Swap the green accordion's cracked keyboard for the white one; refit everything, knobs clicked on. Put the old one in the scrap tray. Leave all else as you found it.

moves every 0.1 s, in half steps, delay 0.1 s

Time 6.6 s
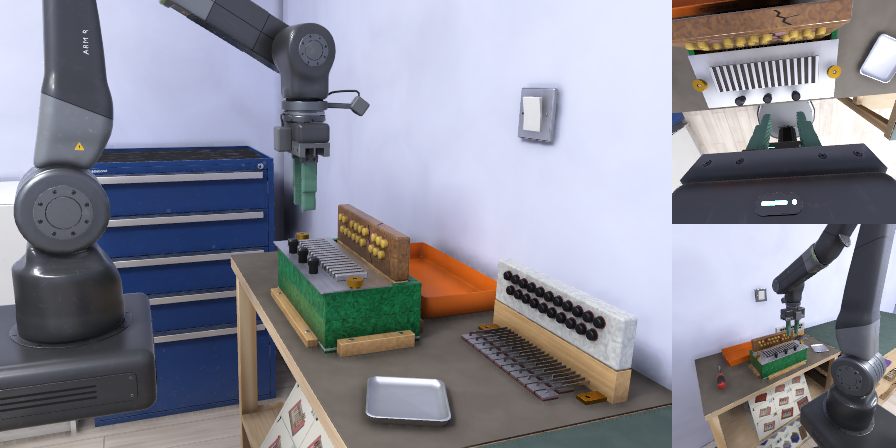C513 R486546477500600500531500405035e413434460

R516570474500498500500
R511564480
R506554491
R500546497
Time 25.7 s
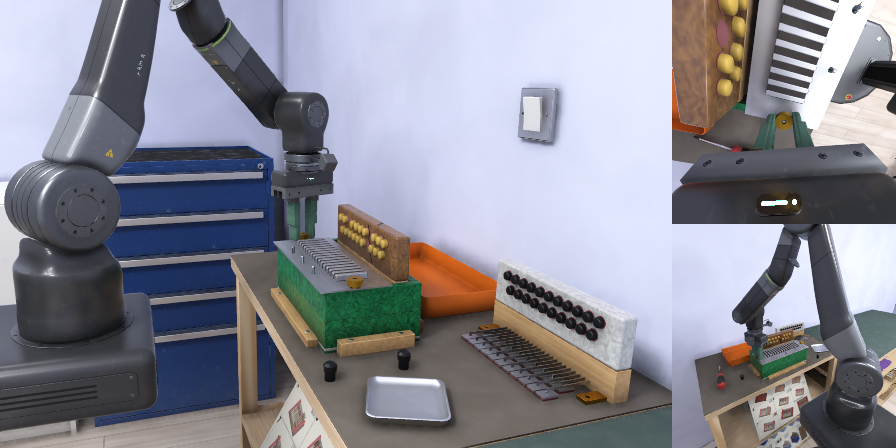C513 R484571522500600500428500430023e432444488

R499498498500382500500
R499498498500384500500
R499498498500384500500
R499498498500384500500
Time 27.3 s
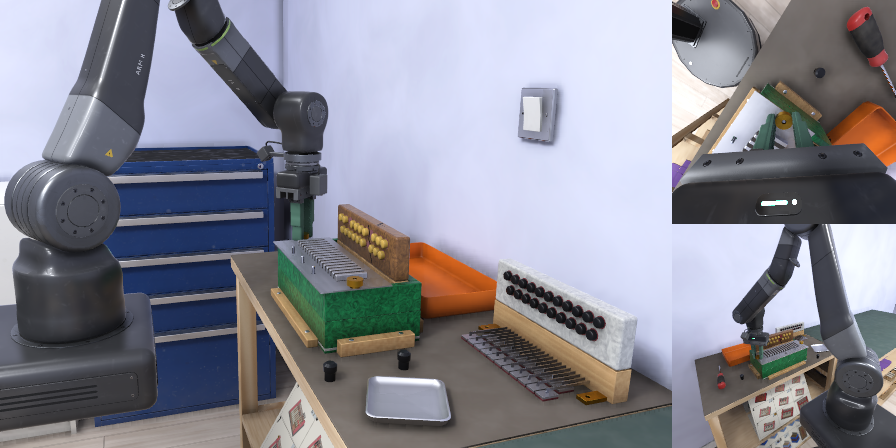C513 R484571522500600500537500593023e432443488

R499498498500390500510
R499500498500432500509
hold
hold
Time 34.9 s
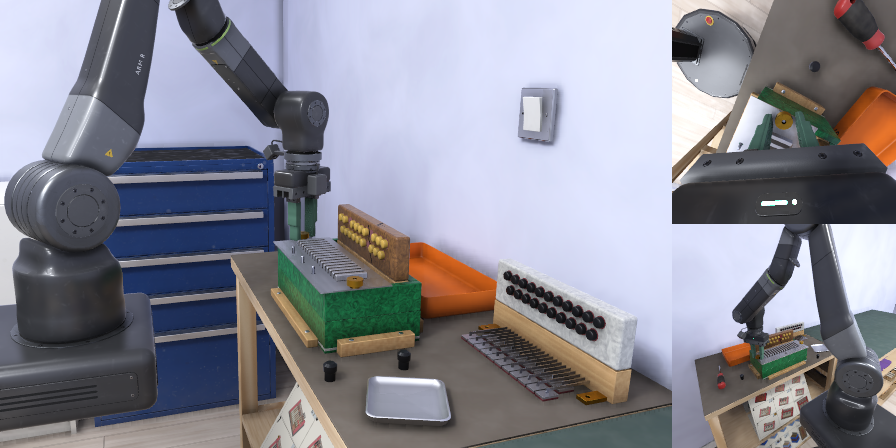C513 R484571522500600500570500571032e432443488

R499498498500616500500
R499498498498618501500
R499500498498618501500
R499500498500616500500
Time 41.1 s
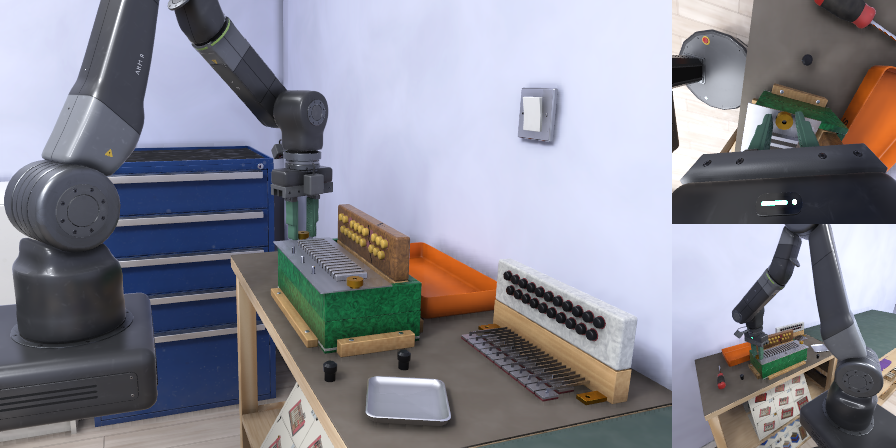C513 R484571522500600500584500554032e432443488

R499498498500618500500
R499498498500618500500
R499498498500616500500
R499500498500616500500
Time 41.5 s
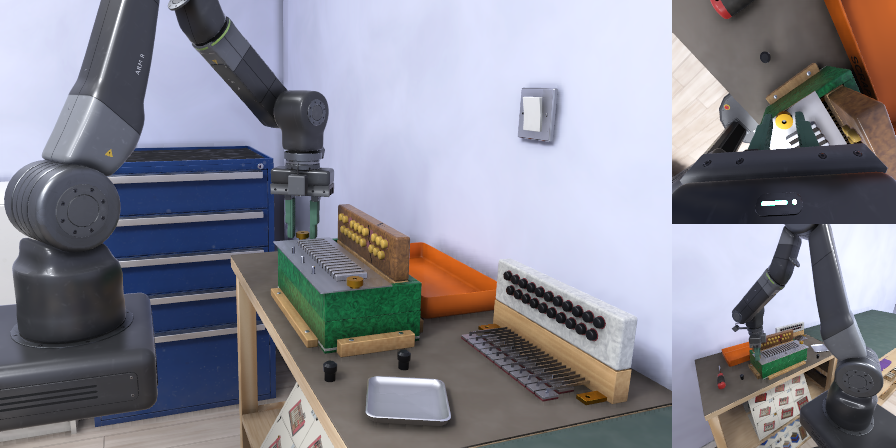C513 R484571522500600500595500468032e432443488

R499500498500616500500
R499498498500616500500
R499498498500618500500
R499498498500618500500
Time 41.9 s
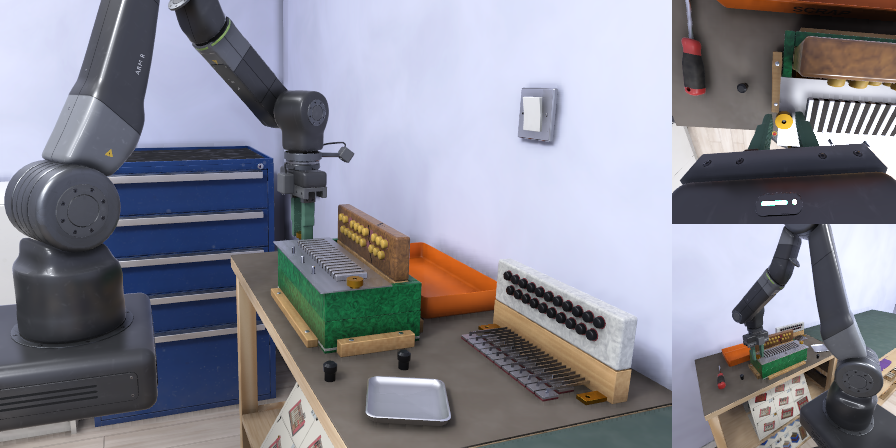C513 R484571522500600500535500406032e432443488

R499500498500616500500
R499500498500616500500
R499500498500616500500
R499498498499616498500
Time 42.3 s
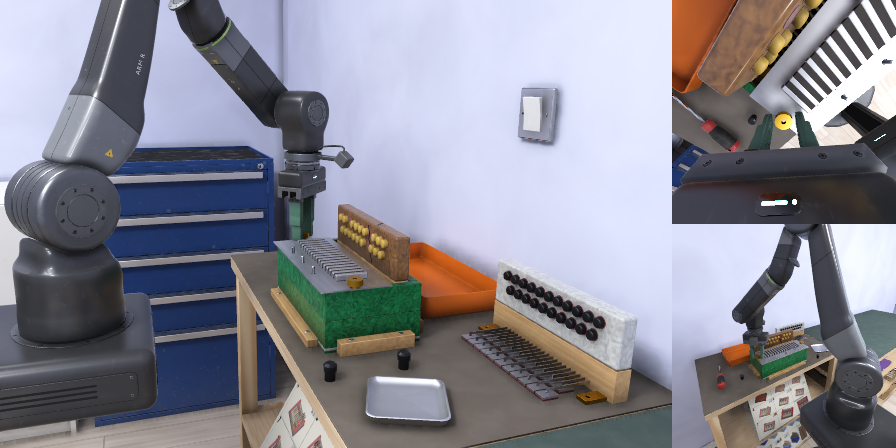C513 R484571522499600500450500414032e432443488

R499498498499618498500
R499498498502618499500
R500498500502616499500
R499500498500608500468
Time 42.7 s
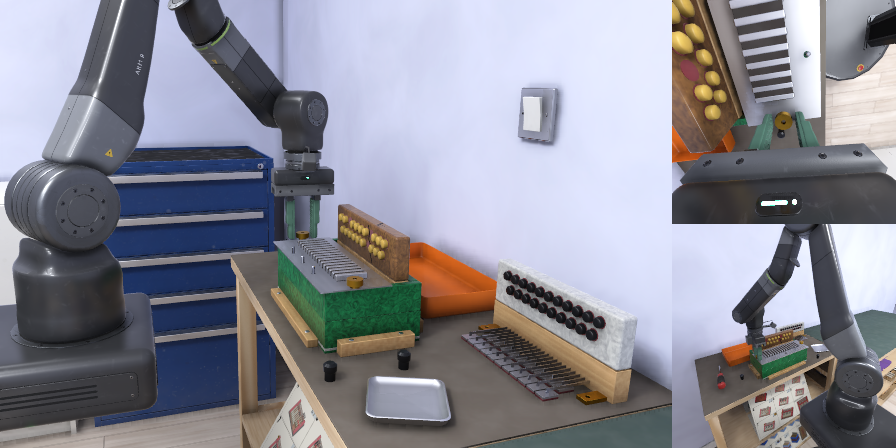C513 R484571522500600500401500485032e432443488

R499500498500568500500
hold
hold
R499498498500492500500
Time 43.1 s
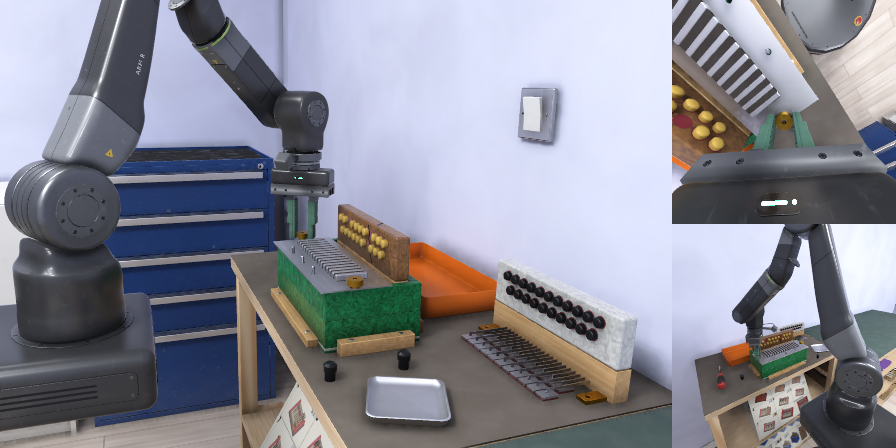C513 R484571522500600500403500526024e432443488

R499498498500450500500
R499498498500406500500
R499498498500386500500
R499498498500384500500
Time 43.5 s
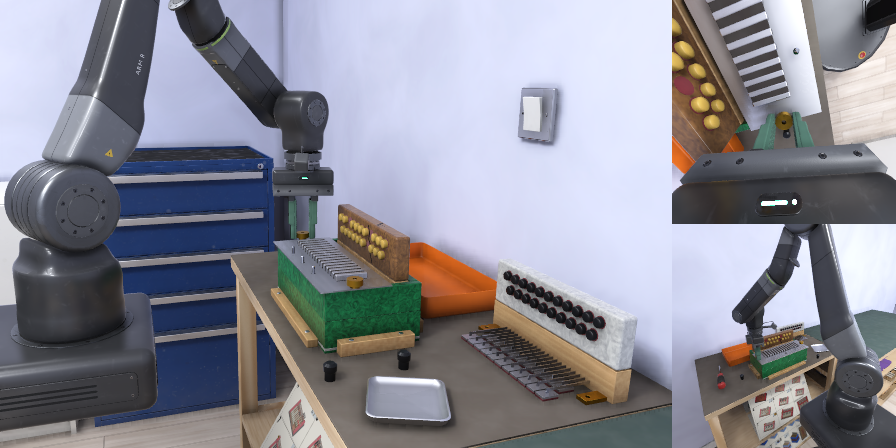C513 R484571522500600500402500478023e432443488

R499498498500384500500
R499498498500384500500
R499498498500384500500
R499498498500382500500
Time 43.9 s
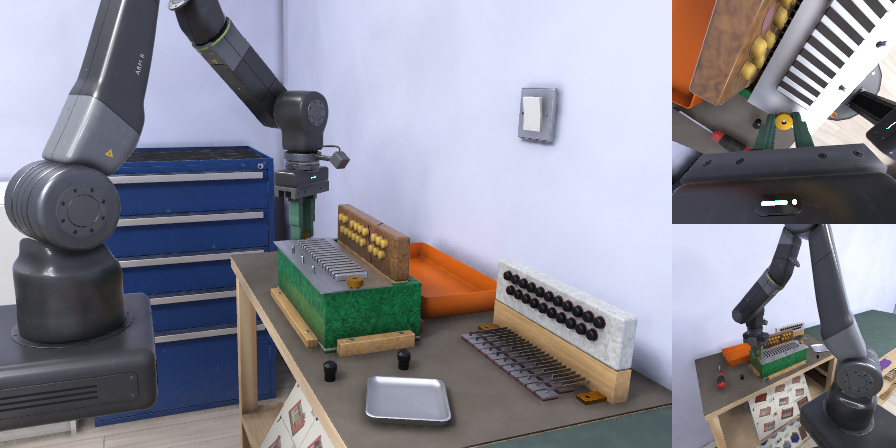C513 R484571522500600500455500411023e432443488

R499498498500382500500
R499498498500384500500
R499498498500384500500
R499498498500382500500
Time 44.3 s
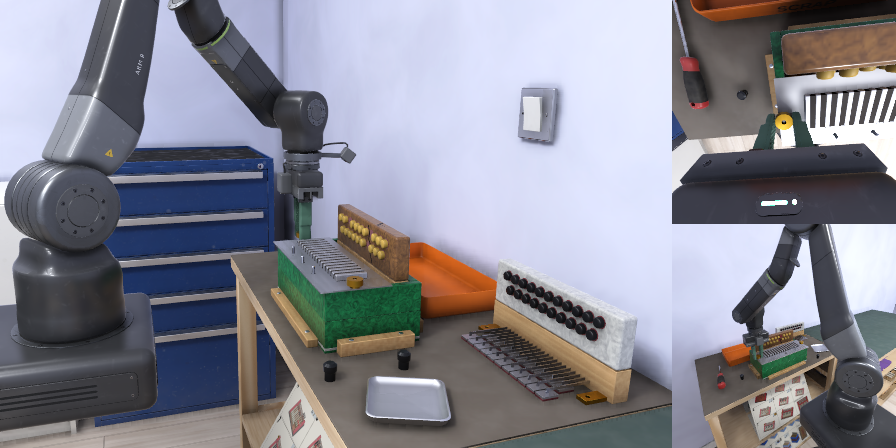C513 R484571522500600500541500409023e432443488

R499498498500382500500
R499498498500384500500
R499498498500384500500
R499498498500384500500
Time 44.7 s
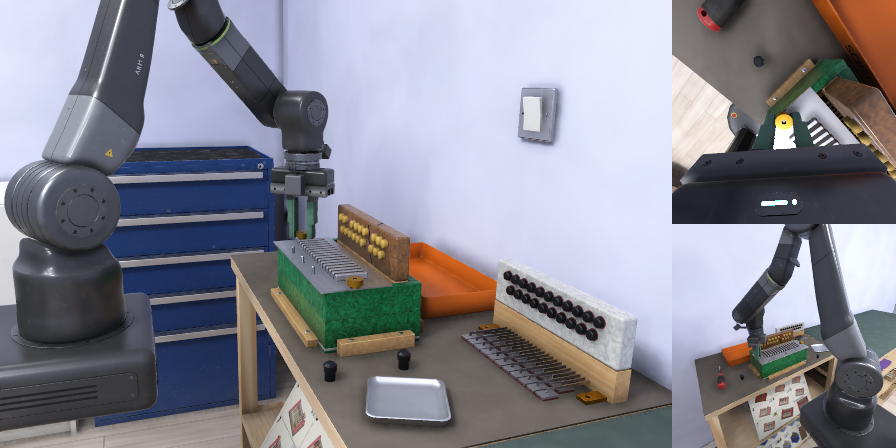C513 R484571522500600500597500475023e432443488

R499498498500384500500
R499498498500382500500
R499498498500382500500
R499498498500384500500
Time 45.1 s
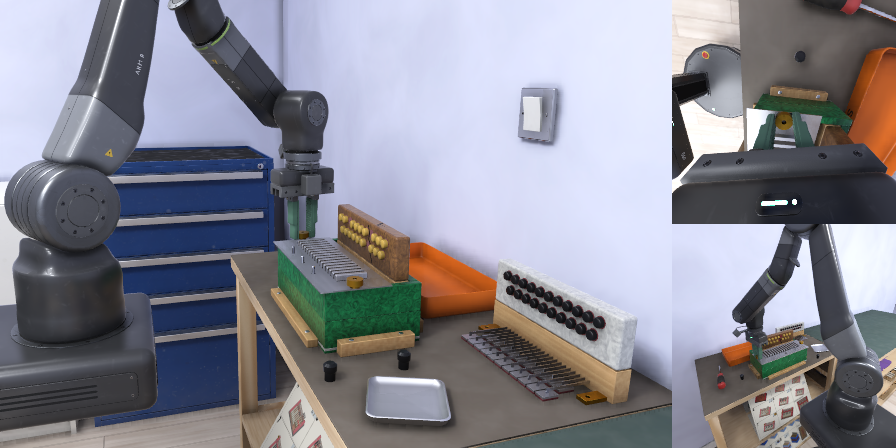C513 R484571522500600500580500559023e432443488

R499498498500384500500
R499498498500382500500
R499498498500382500500
R499498498500392500510
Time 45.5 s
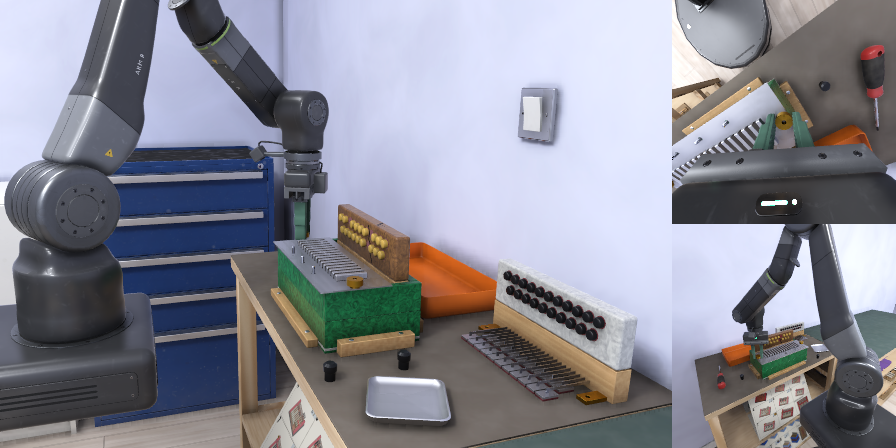C513 R484571522500600500504500600023e432443488

R499498498500434500508
R499498498500476500500
hold
hold
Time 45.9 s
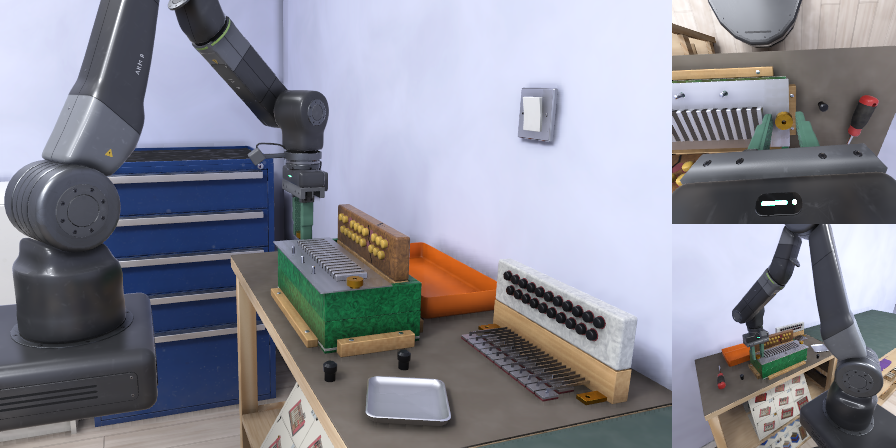C513 R484570522500600500464500593031e432443488

hold
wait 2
R499500498500550500500
R499500498500600500500
R499498498500616500500
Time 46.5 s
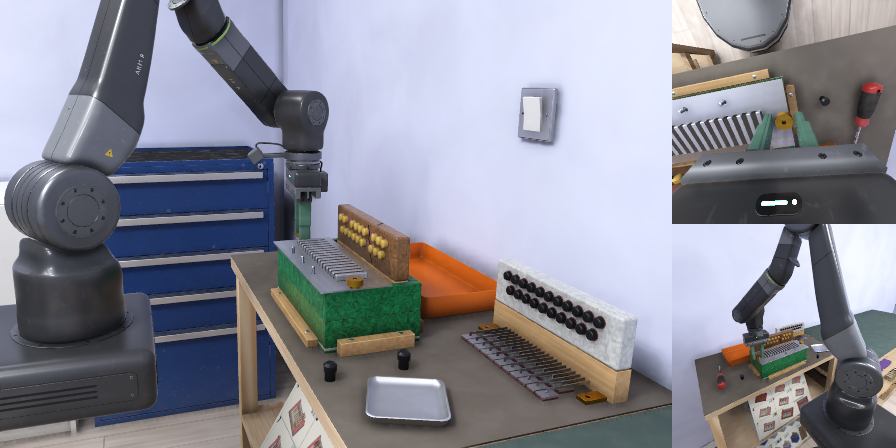C513 R484571522500600500489500599031e432443488

R499498498500616500500
R499498498500616500500
R499500498500616500500
R499500498500616500500
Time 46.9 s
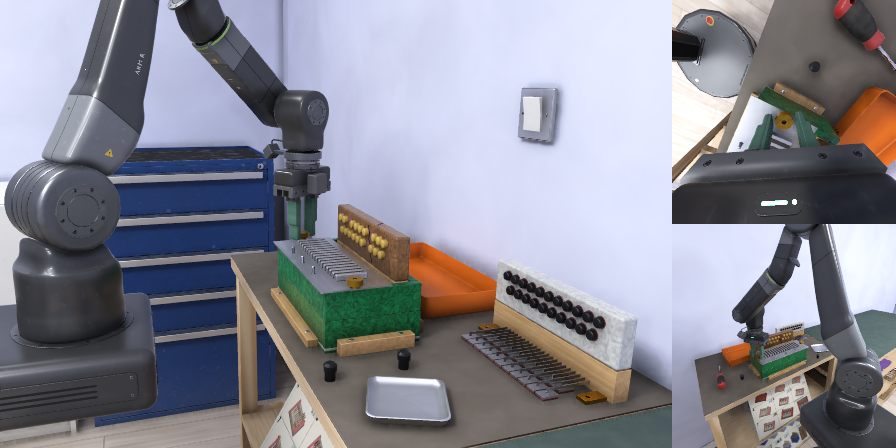C513 R484570522500600500570500571031e432443487

R499498498500616500500
R499498498500618500500
R499498498500618500500
R499500498500616500500
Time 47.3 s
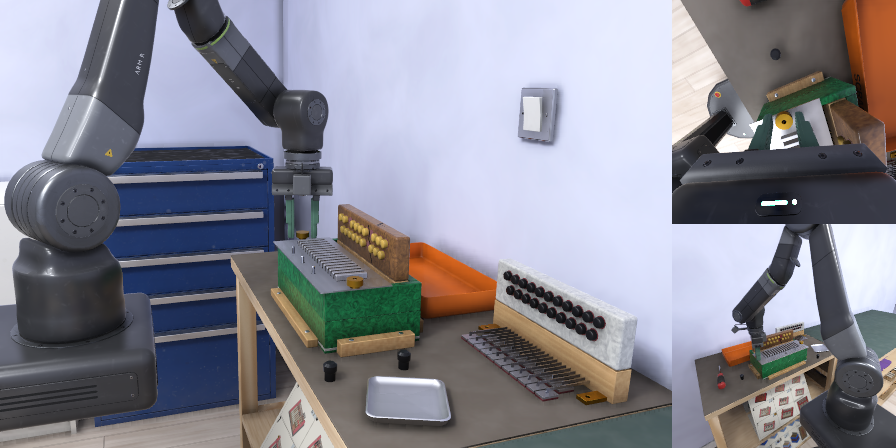C513 R484570522500600500599500490031e431443487

R499500498500616500500
R499498498500616500500
R499498498500616500500
R499498498500618500500
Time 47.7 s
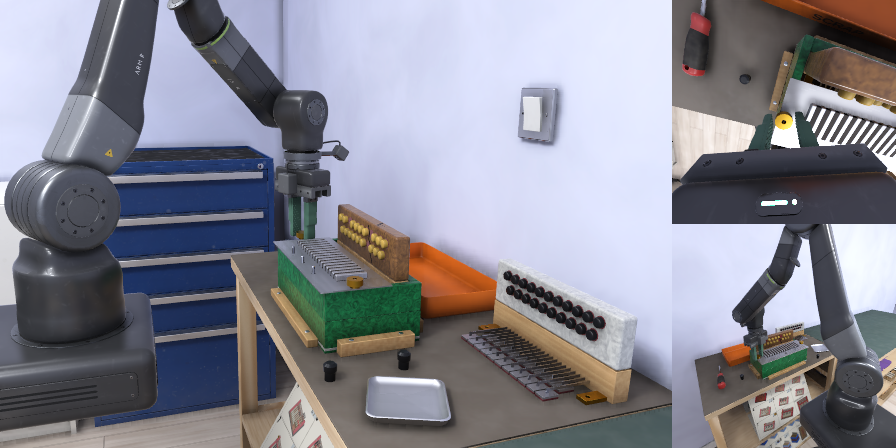C513 R484570522500600500555500417031e431443487

R499500498500618500500
R499500498500616500500
R499498498500616500500
R499498498502616499500
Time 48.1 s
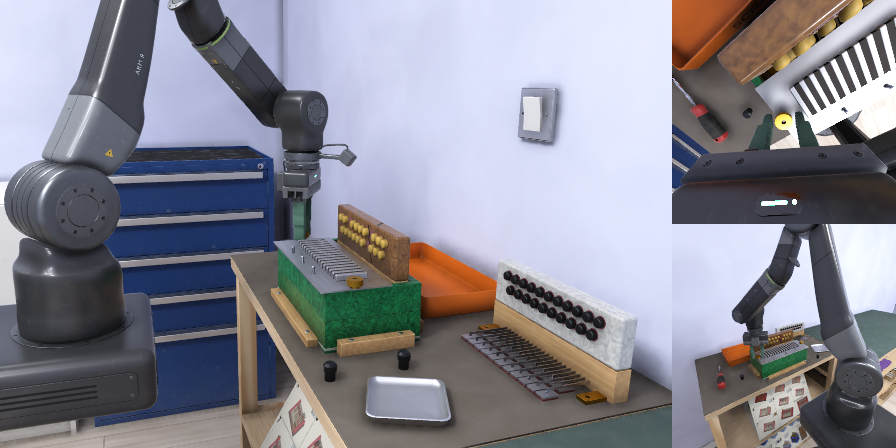C513 R484571522500600500481500402031e432443488

R499500498502616499500
R499500498500618500500
R500498500500618500500
R500498500500616500500
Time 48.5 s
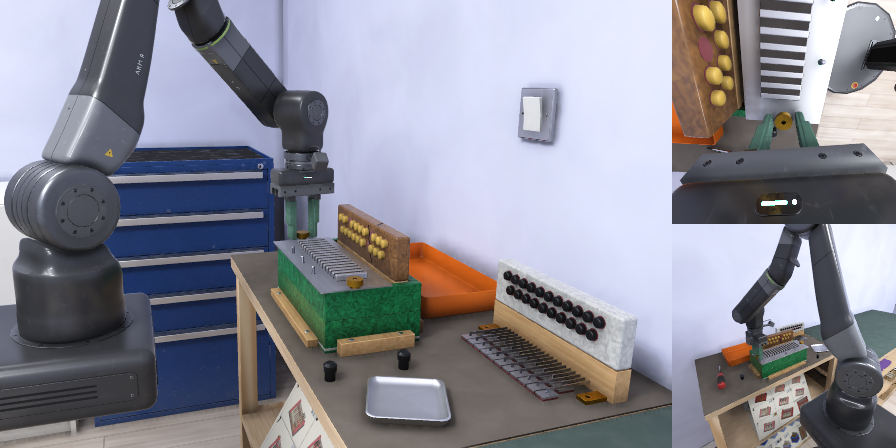C513 R484571522500600500407500464031e432443488

R499498498500608500468
R498500497500568500500
hold
R499498498
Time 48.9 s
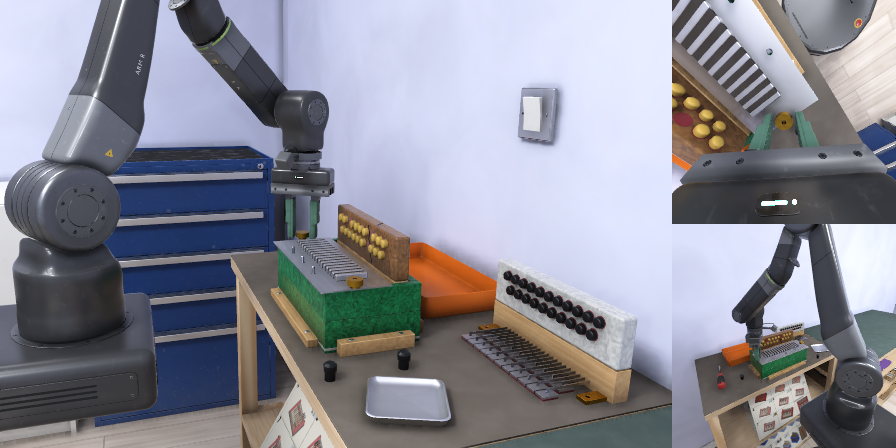C513 R484571522500600500403500526031e432443488

R500498500502500499500
hold
R500498500500492500500
R499498498500450500500
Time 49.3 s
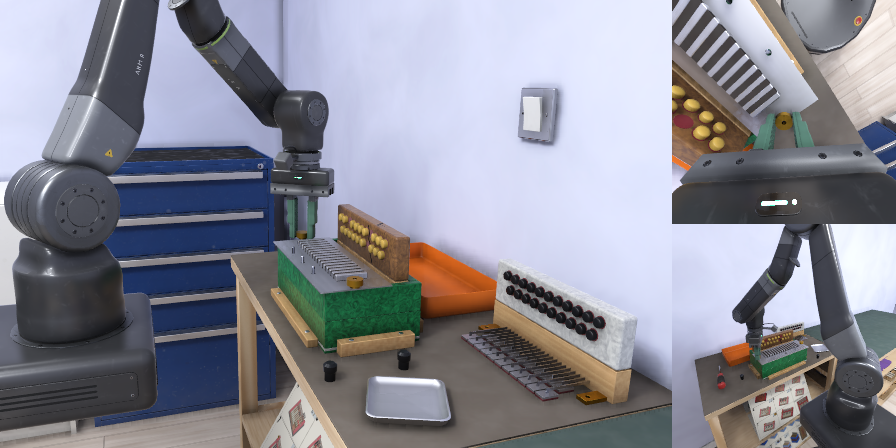C513 R484571522500600500403500525023e432443488

R499498498502406499500
R499498498500386500500
R499498498500384500500
R499498498500384500500
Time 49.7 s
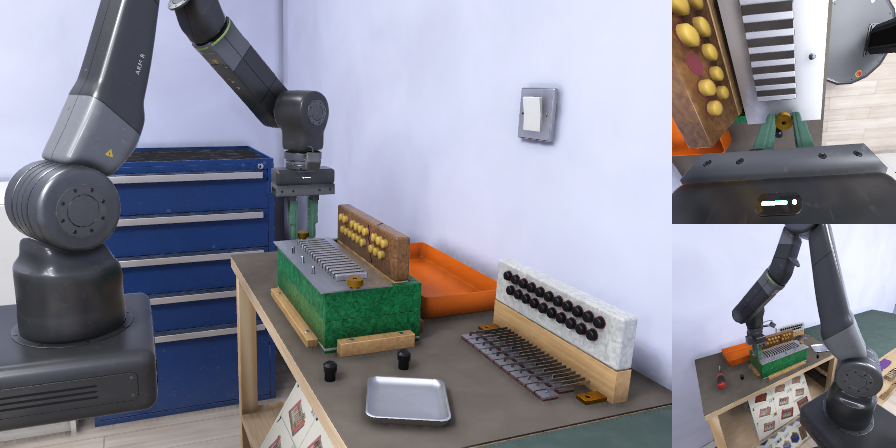C513 R484571522500600500410500457023e432443488

R499498498500384500500
R499498498500384500500
R499498498500382500500
R499498498500382500500
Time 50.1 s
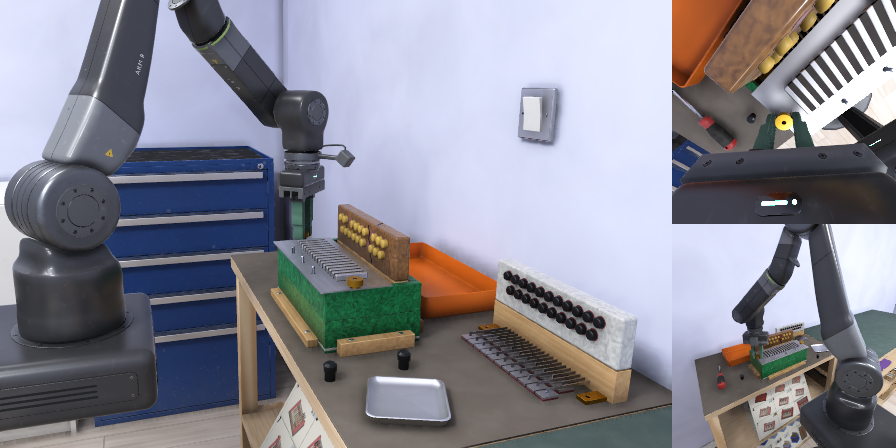C513 R484571522500600500465500406023e432443488

R499498498500384500500
R499498498500384500500
R499498498500384500500
R499498498500382500500
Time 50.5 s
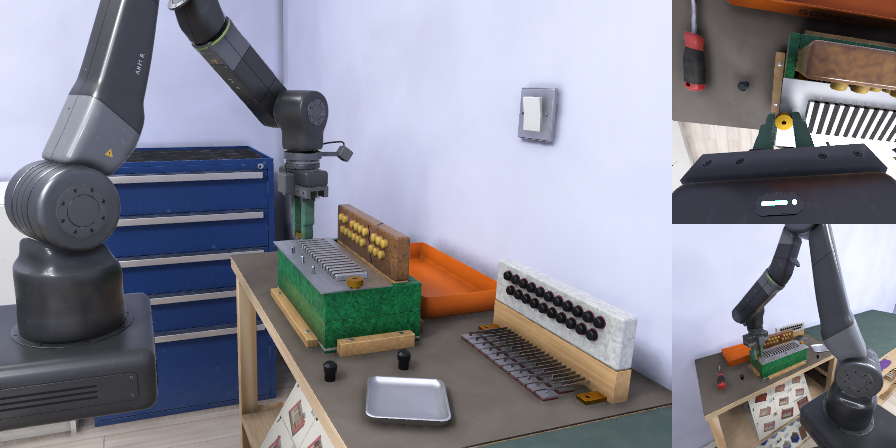C513 R484570522500600500551500414023e431443488

R499498498500382500500
R499498498500384500500
R499498498500384500500
R499498498500382500500
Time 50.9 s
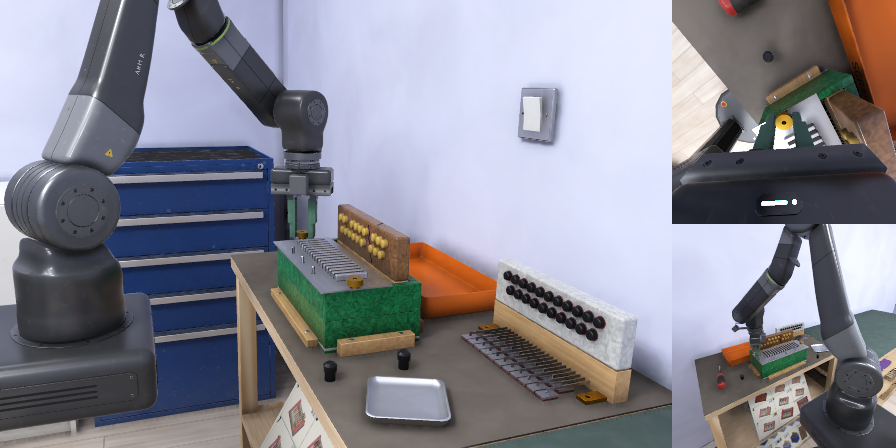C513 R484570522500600500600500496023e431443488

R499498498500382500500
R499498498500384500500
R499498498500384500500
R499498498500384500500
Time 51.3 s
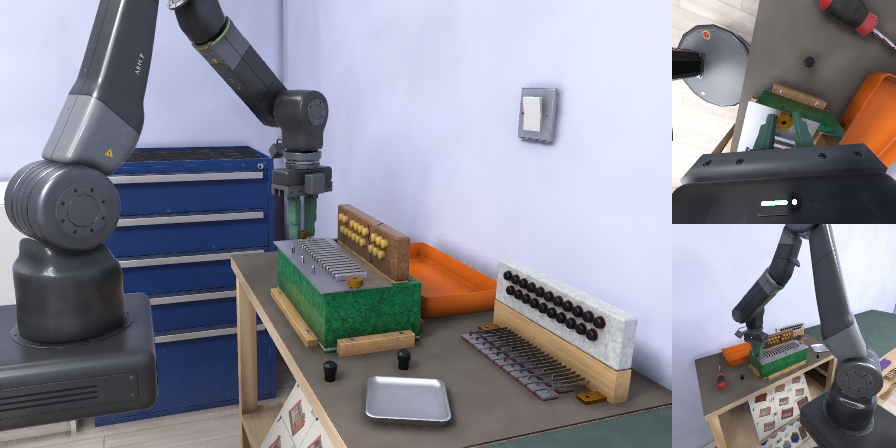C513 R484570522500600500565500576023e431443487

R499498498500384500500
R499498498500382500500
R499500498500390500500
R499500498500434500500
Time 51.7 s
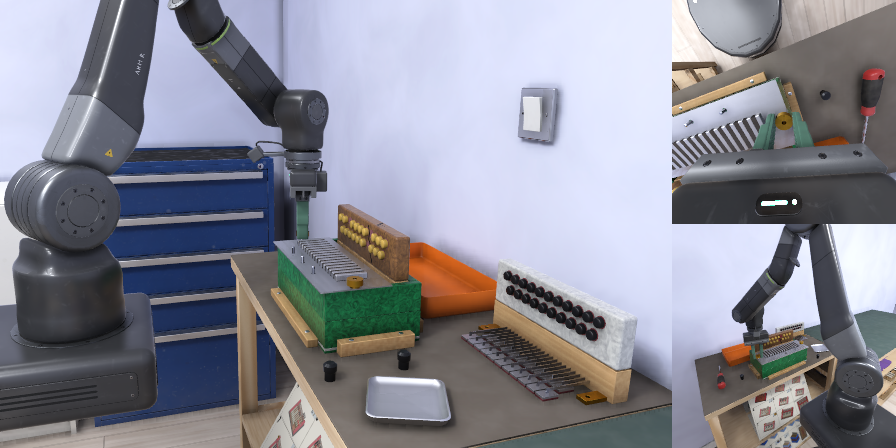C513 R484570522500600500483500599023e431443488

R499498498502478499500
hold
R499498498500500500500
hold
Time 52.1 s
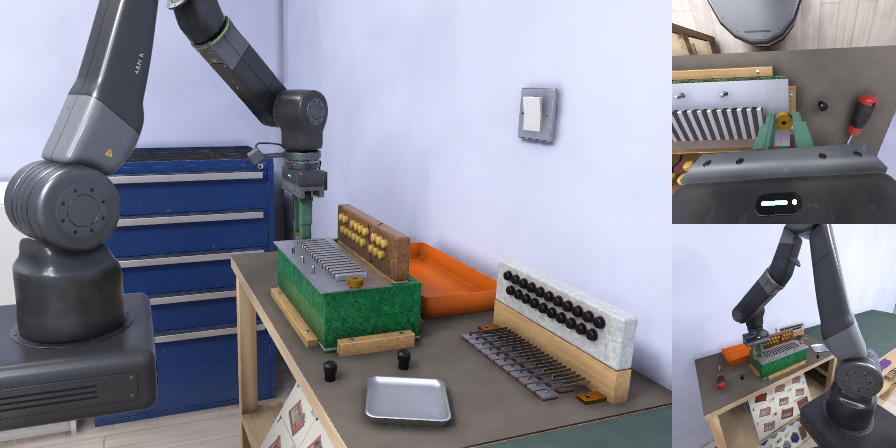C513 R484570522500600500464500593023e431443487

hold
R499494498
R499490498
hold
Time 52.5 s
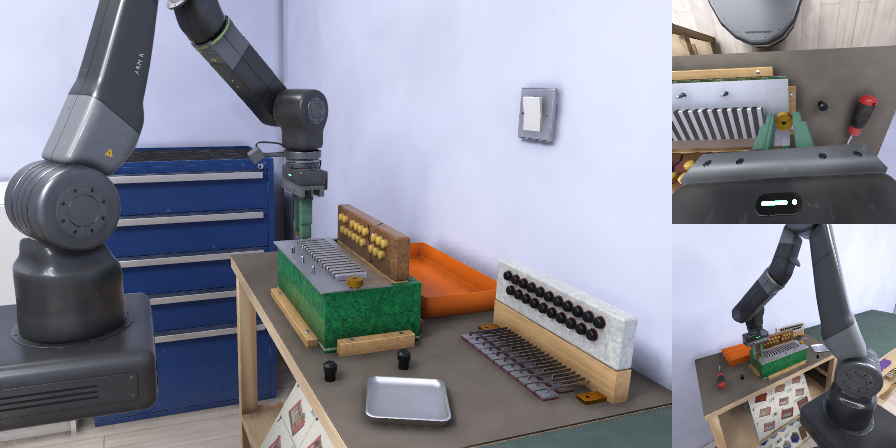C513 R484570522500600500464500593023e431443487

hold
hold
R500480500
R503464505500504500500
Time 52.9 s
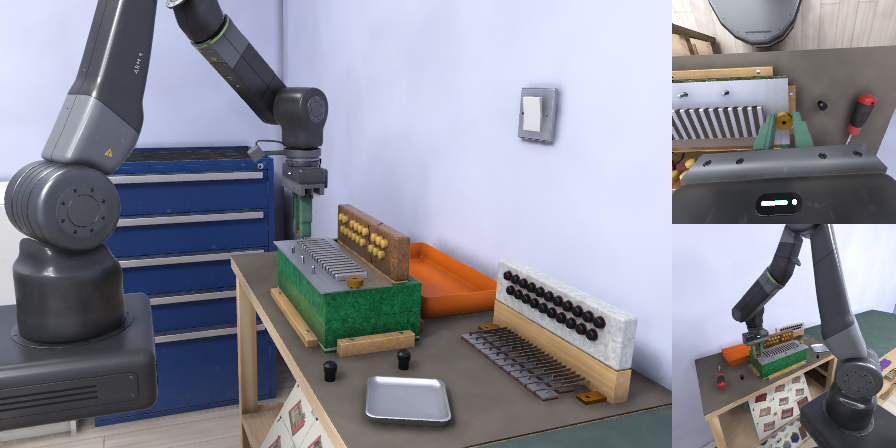C513 R484569522500600500464500593023e431443487

R512470531500520500500
R524488559500540500500
R533510582500558500500
R536532590500568500500
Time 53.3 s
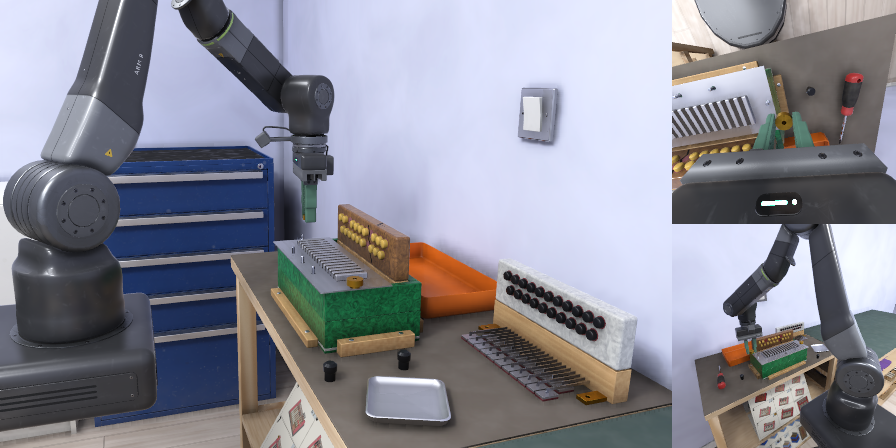C513 R487564531500600500485500599023e431443488

R530564574500560500500
R522592553502548499500
R515594536502536499500
R509582523502526499500
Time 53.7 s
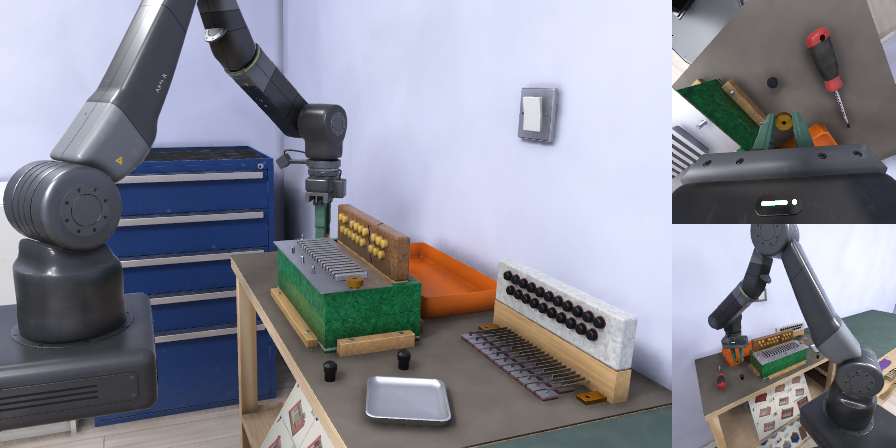C513 R493577545500600499524501597023e441454504

R504564512502514499500
R500550503
R499534498
R499522498502500499513
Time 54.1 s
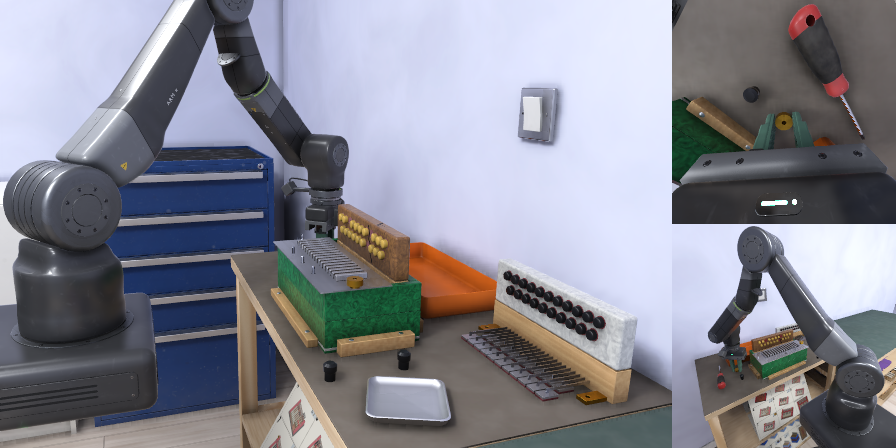C513 R494592549500600499536501593023e447463513

R500510497
hold
hold
hold
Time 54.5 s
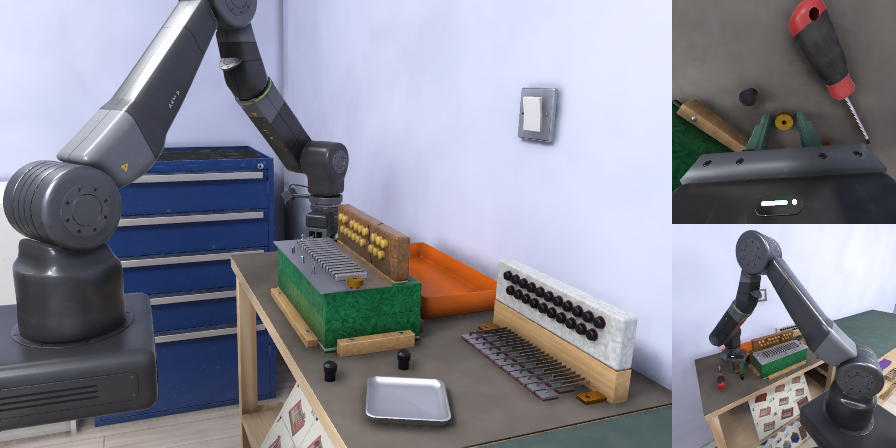C513 R495596549500600500536500593036e448465515

hold
R498472497
R495442493500506500500
R487414482500536500500
R479400471500568500500
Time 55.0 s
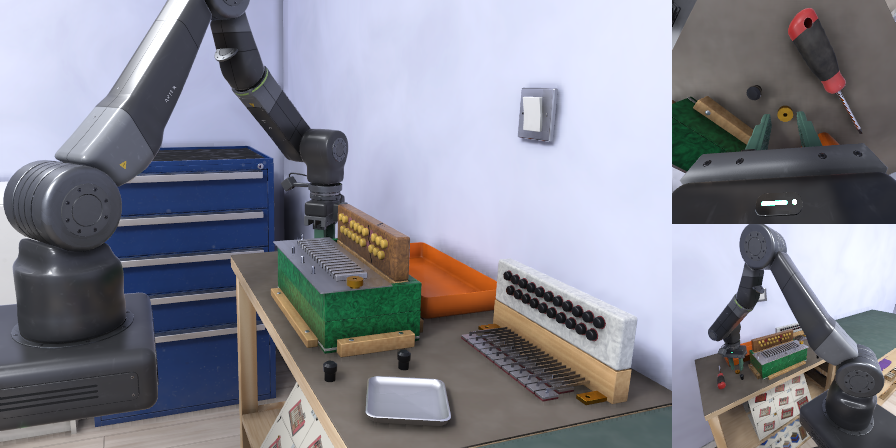C513 R494588548500600500541500591036e446461512

R474390460500586500500
R472390454500594500500
R479406449500596500500
R484426445500592503500
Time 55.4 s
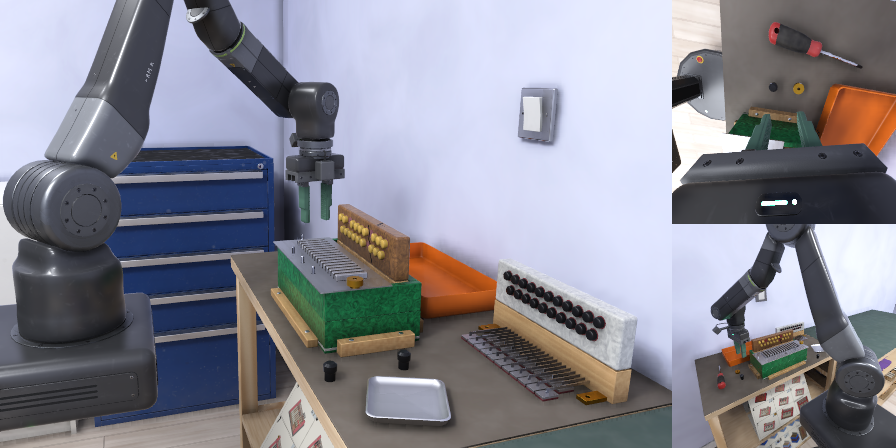C513 R489564540501600500588499547036e434448496

R490448444500592503500
R496466446498592501500
R500482444498592501500
R503490442500592500500
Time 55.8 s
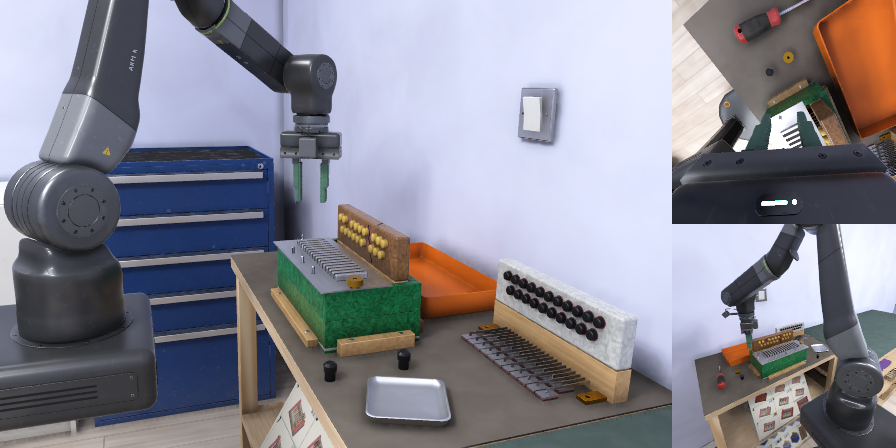C513 R487554528500600500598500478036e428441484

R503494439500590500500
R505496438500590500500
R505498438500592500500
R507500437498592501500
